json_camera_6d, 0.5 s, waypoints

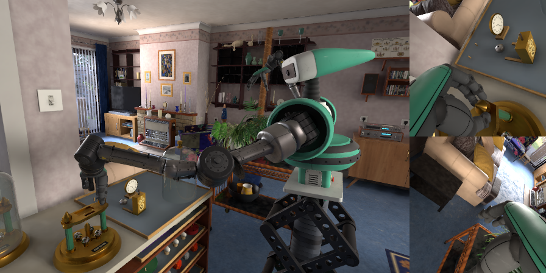R 325 -293 1386, -3 97 23, -85 -14 50, 96, tips 15 -12 123, 21 106 124, 4 106 125, -13 107 122, -28 104 102. L -335 201 731, -4 97 22, 39 22 -89, 17, tips 17 -30 124, 24 -63 125, 6 -62 124, -10 -40 60, -22 -40 54. Base. Camera 1332, 4 -97 -22
{"right": {"position": [0.325, -0.293, 1.386], "rotation": [-0.522, 0.181, -0.833, -0.852, -0.142, 0.503], "gripper": 0.096, "thumb": [0.015, -0.012, 0.123], "index": [0.021, 0.106, 0.124], "middle": [0.004, 0.106, 0.125], "ring": [-0.013, 0.107, 0.122], "little": [-0.028, 0.104, 0.102]}, "left": {"position": [-0.335, 0.201, 0.731], "rotation": [0.918, -0.047, 0.393, 0.393, 0.220, -0.893], "gripper": 0.017, "thumb": [0.017, -0.030, 0.124], "index": [0.024, -0.063, 0.125], "middle": [0.006, -0.062, 0.124], "ring": [-0.010, -0.040, 0.060], "little": [-0.022, -0.040, 0.054]}, "base": [0.000, 0.000, 0.000]}

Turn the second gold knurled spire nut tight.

{"right": {"position": [0.326, -0.294, 1.385], "rotation": [-0.522, 0.181, -0.833, -0.852, -0.148, 0.502], "gripper": 0.096, "thumb": [0.015, -0.012, 0.123], "index": [0.021, 0.106, 0.124], "middle": [0.004, 0.106, 0.125], "ring": [-0.013, 0.107, 0.122], "little": [-0.028, 0.104, 0.102]}, "left": {"position": [-0.335, 0.201, 0.731], "rotation": [0.637, -0.146, 0.757, 0.770, 0.170, -0.615], "gripper": 0.021, "thumb": [0.017, -0.029, 0.124], "index": [0.024, -0.064, 0.125], "middle": [0.006, -0.063, 0.124], "ring": [-0.010, -0.040, 0.061], "little": [-0.021, -0.040, 0.055]}, "base": [0.000, 0.000, 0.000]}
